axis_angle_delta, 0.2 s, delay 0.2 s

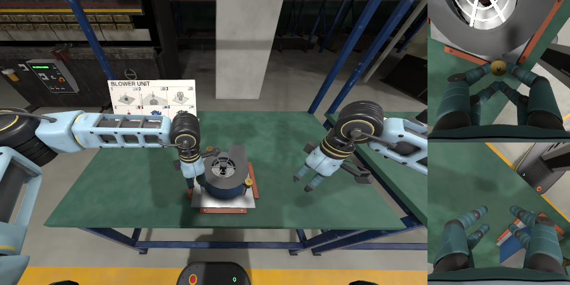R 359 -289 154, 0 0 -100, -60 80 0, 35, tips 18 -26 131, 19 26 131, -19 25 131, -19 -25 131. L 382 65 109, 0 0 -100, -93 -38 0, 18, tips 20 17 129, 19 -17 130, -19 -4 131, -19 5 130. Base. Head 0 46. Camera 133 -1 550, 70 0 -72, 0 -100 0

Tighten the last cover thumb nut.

right position: 0.0 0.0 0.0; gripper: 3.5; thumb: 0.0 -0.1 0.0; index: 0.0 0.0 0.0; middle: 0.0 0.0 0.0; ring: 0.0 0.0 0.0
left position: 0.7 0.1 0.1; rotation: 0.01 0.00 -1.00 20.9; gripper: 0.3; thumb: -0.1 -2.8 -1.5; index: 0.0 4.3 -3.2; middle: 0.0 4.2 -3.9; ring: 0.0 -4.2 -3.8
base: 0.0 0.0 0.0
